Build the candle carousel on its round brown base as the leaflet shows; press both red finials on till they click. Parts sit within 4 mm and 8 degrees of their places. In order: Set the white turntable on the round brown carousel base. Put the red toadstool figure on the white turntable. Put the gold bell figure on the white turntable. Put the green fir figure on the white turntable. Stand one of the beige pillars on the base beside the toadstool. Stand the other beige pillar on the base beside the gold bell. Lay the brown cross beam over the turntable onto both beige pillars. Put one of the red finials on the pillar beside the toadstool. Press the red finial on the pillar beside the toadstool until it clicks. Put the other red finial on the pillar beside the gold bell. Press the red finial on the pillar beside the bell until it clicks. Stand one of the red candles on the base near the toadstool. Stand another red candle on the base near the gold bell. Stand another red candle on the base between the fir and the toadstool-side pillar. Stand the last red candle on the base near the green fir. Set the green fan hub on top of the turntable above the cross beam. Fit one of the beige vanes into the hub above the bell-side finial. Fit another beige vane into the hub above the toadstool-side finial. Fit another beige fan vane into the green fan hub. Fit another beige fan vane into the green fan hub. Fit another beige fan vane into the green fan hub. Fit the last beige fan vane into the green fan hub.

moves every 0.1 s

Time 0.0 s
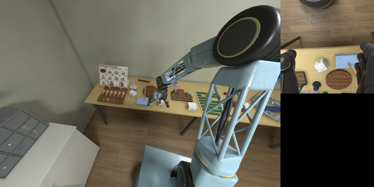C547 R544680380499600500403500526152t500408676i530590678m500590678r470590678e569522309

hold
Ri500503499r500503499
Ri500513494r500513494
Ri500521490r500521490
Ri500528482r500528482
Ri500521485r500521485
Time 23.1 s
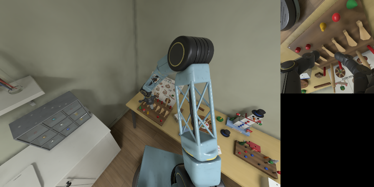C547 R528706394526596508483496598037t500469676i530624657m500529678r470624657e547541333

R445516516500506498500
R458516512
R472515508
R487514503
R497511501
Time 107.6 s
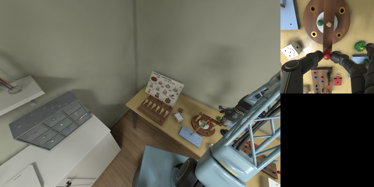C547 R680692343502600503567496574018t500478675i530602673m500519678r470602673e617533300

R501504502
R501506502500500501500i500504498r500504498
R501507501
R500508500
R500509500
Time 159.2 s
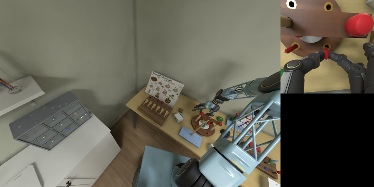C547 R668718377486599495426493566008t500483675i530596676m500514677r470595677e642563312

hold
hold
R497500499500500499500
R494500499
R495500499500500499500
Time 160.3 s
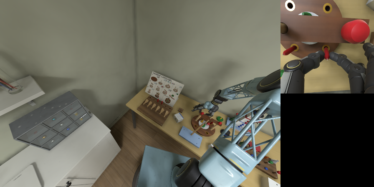C547 R666719377488599495426494566008t500483675i530596676m500514677r470595677e641563313

R500507500
R500509500
R500510500501500500500
R500510500
R500509500
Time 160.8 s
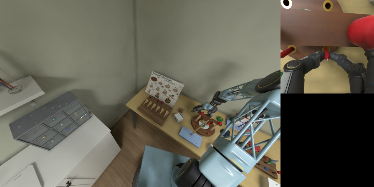C547 R666724377488599495426494566008t500483675i530596676m500514677r470595677e642565314

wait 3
Rt500509497i500499500m500487495
Rt500503499i500499500m500495499
Rt500499500i500501500m500501500
Ri500501500
Rt500499500
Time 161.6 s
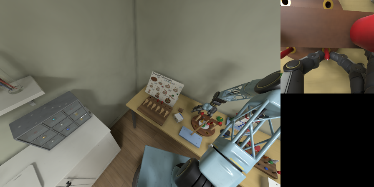C547 R666725377488599495426494566011t500482675i530597676m500516678r470595677e642566315

Rt500499500m500500499
Rt500497500m500502500
Rt500492500i500509495m500508500r500510495
Rt500491500i500516491m500509500r500517491
Rt500494501i500517490m500507501r500519489
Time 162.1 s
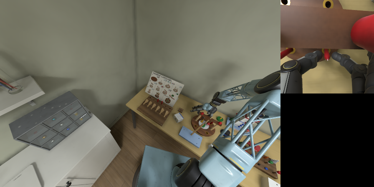C547 R666725377488599495426494566022t500476675i530603673m500521677r470602673e642566315

Rt500498501i500515490m500503501r500516490
Ri500510492r500512491
R500499500i500509493r500510492
R500492500i500508493r500508493
R500484500
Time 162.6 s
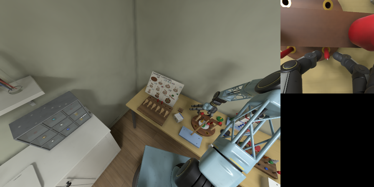C547 R666723377488599495425494566028t500474676i530622659m500525678r470623659e642566314

R499475500
R496470501
R485471507500499499500
R472476513500496499500
R456483521500492499500
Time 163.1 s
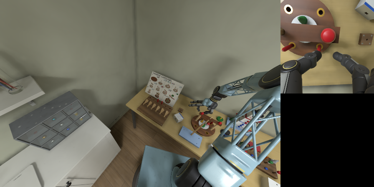C547 R658709381489599496423494564028t500474676i530624657m500525678r470625657e635556312

R446489525501488499500
R441494528501485499500
R440497528501483499500
R440499529502482499500
R440501528503482499500
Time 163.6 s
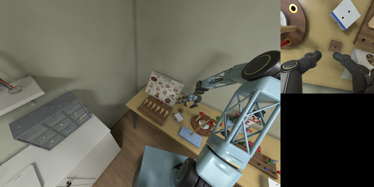C547 R627707395493600496408495538028t500474676i530624657m500525678r470625657e621551321

R440502527503483499500
R440502527502483500500
R440502528502482500500
R441503528503482500500
R440504528503483500500
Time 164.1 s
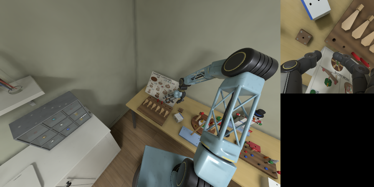C547 R595709409495600498400495507028t500474676i530624657m500525678r470625657e608553332

R440504527503484500500
R443506527502486500500
R447508525502490500500
R460512518501494500500
R474514511
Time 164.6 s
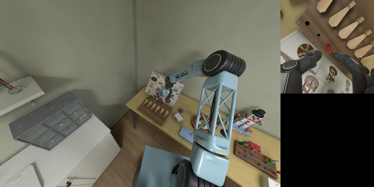C547 R571712421495600499401495488028t500474676i530624657m500525678r470625657e595560343

R489517505
R496520502501500501500
R499518500
R500514499
R500507500
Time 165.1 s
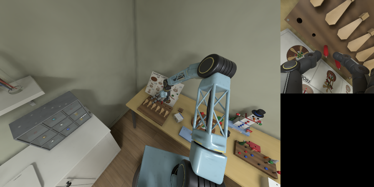C547 R567722422495600500401495487028t500474676i530624657m500525678r470625657e593566348

hold
hold
hold
R501505499t500504500m500496500
R502510498501501500500t500505500m500495500
R501508499t500505500m500495500
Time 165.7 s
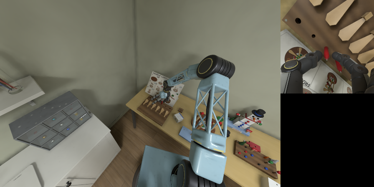C547 R568725422495600501401495488021t500477676i530624657m500521678r470625657e593567349

Rt500505500m500495500
Rt500505500m500495500
Rt500505500m500495500
Rt500505500m500495500
Rt500502500m500498500
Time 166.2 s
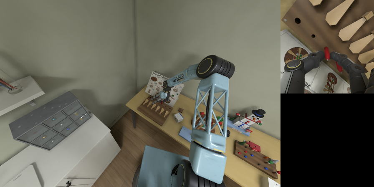C547 R568725422495600501401495488011t500482676i530624657m500516679r470625657e593568349

Rt500504498i500498501m500492497r500498502
Rt500509496i500493506m500484493r500493506
Rt500513494i500493506m500479490
Ri500492506r500493506
R500495499t500513495i500492506m500480491r500492506
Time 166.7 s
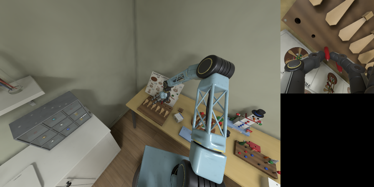C547 R568725422495600501401495488008t500483675i530616664m500514678r470618663e593568349

R500490500i500492506r500492506
R500485500i500492505r500492506
R500485500i500492505r500492505
R501490500i500492505r500493504
Ri500492505r500497502
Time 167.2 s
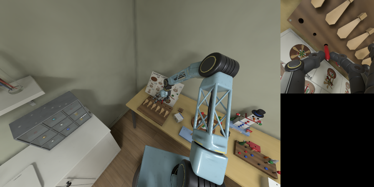C547 R568718422495600501401495488008t500484675i530605671m500514678r470605671e593564347

R500500500i500492505r500495502
hold
R500498499
R501493499i500499500r500495503
R504486497r500494503
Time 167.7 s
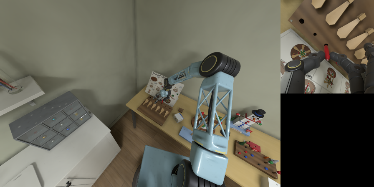C547 R568717422495600501401495488008t500484675i530598675m500514678r470600674e594563346

R514478488500501500500
R525472478500502500500i500498501r500497501e511473475
R536472468500504501500e516469468
R543475462499506501500e520470465
R547479459499507500500e522472463
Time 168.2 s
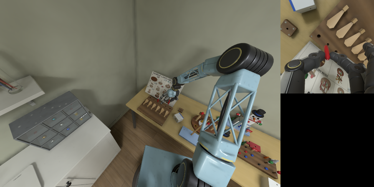C547 R584703407494600501400494495008t500484675i530596676m500514678r470595676e600549332

R547482457499508500500e521475463
R547485456499509501500
R548488456499510501500
R549491456499510500500
R548494457500509500500
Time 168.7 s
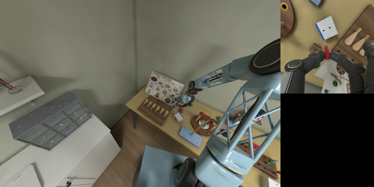C547 R607697387494600502401494510008t500484675i530596676m500514678r470596676e610537313

R548497456500509500500
R549499455499509501500
R549501456499509501500
R548503456500509500500
R548506456500510500500
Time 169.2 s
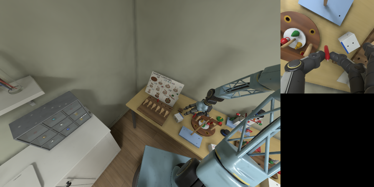C547 R635697361493600504404493528008t500484675i530596676m500514678r470596676e621533296

R548507457500510500500
R548511457499509500500
R547515457499508500500
R543521460500507500500
R539526465500505500500
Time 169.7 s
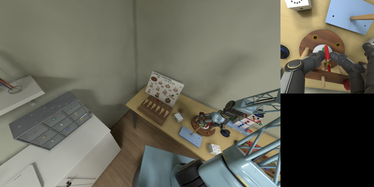C547 R659705340493600505410492542008t500484675i530596676m500514678r470596676e634537283

R527532475500503500500
R516533486500502499500
R505526494
R500516499
R499507500
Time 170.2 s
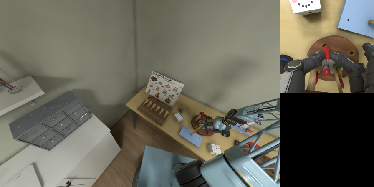C547 R665718334494600505411492544008t500484675i530596676m500514678r470595676e644546284

hold
hold
hold
R501502501
R501504501
R501506501
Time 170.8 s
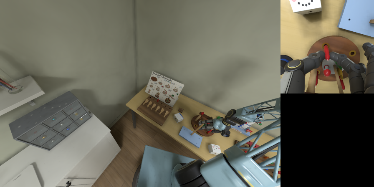C547 R666719334494600505411492544008t500484675i530596676m500514678r470595676e644547285

R500507500
R500509500
R500510501
R500510501
R500509500
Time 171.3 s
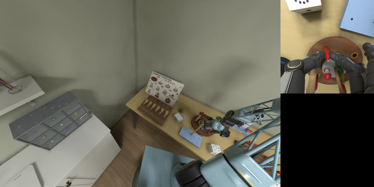C547 R666723334494600505411492544008t500484675i530596676m500514678r470595676e646550287

R500506500
hold
hold
Rt500509497i500499500m500485494r500499500
Rt500503499i500499500m500495498
Rt500499500i500501500m500500501r500501500
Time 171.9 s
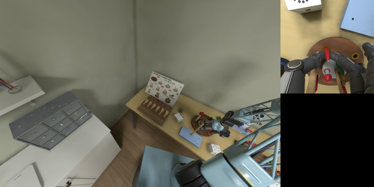C547 R666724335494600505411493544008t500484675i530595677m500515678r470595676e647550288

Ri500501500m500501500r500501500
Rt500499500
Rt500499500m500500499
Rt500497500m500502500
Rt500492500i500509495m500507500r500509495
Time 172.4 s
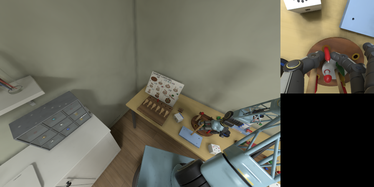C547 R666725334494600505411493544013t500481675i530596676m500517678r470596676e647551288

Rt500490500i500516491m500509500r500517490
Rt500493500i500517490m500506500r500522486
Rt500497500i500516489r500519488
Ri500512491r500512491
R500499500i500511491r500508494
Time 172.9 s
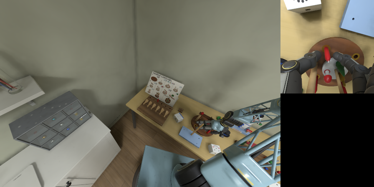C547 R666725334494600505411492544028t500473676i530617664m500525678r470620661e647551288

R501492499
R501484499i500505496r500503497
R501472499
R499464502
R490461509r500505496
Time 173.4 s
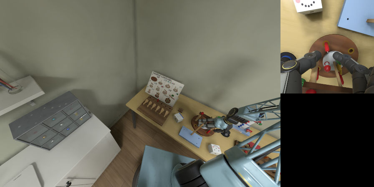C547 R666712335494600505411493544028t500473676i530625657m500525678r470620661e642544283

R479464518499500501500r500505496
R467469529
R459474537
R454480541500499500500
R453485543
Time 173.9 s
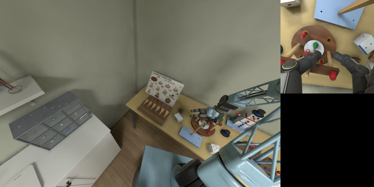C547 R646698352494600504410493544028t500473676i530625657m500525678r470625657e627533288

R452489543500499500500e471494529
R452491543500499500500
R451493544500499500500
R451494543500499500500
R451496543
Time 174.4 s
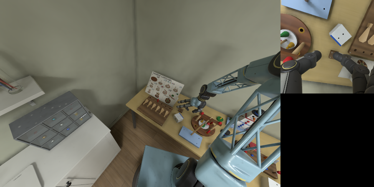C547 R621694375495600504410493543028t500473676i530625657m500525678r470625657e612532303

R451498543500499500500
R451500544
R452501544500499500500
R451503543
R451506543501498500500
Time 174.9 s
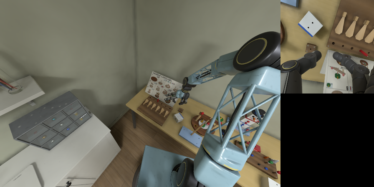C547 R595695397495600503409494541028t500473676i530625657m500525678r470625657e600537319

R452509543
R453511542
R453514542
R453517541500499500500
R454521540
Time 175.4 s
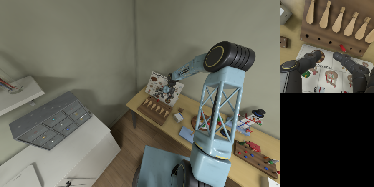C547 R570702420495600502408495540028t500473676i530625657m500525678r470625657e587548337

R457525538501499500500
R467528529
R478530519
R490529509
R496525503
